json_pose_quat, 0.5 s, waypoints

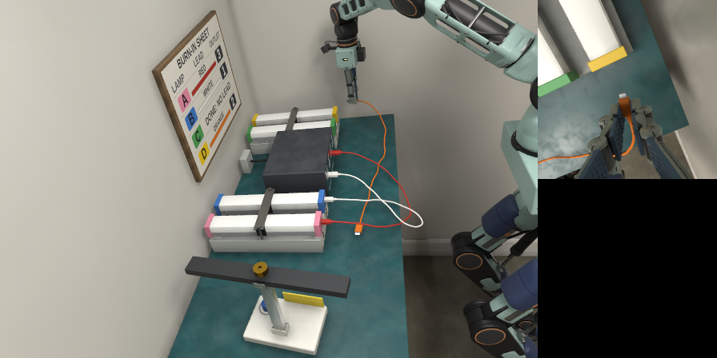R 486 -392 907, 0 0 -100, -18 -98 0, 12. Base. Camera 391 916 1566, 27 -77 -58, -96 -18 -21
{"arm": {"position": [0.486, -0.392, 0.907], "rotation": [0.001, 0.996, -0.093, -0.001], "gripper": 0.012}, "base": [0.000, 0.000, 0.000]}

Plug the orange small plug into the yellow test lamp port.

{"arm": {"position": [0.498, -0.389, 0.868], "rotation": [0.004, 1.000, -0.006, 0.001], "gripper": 0.000}}
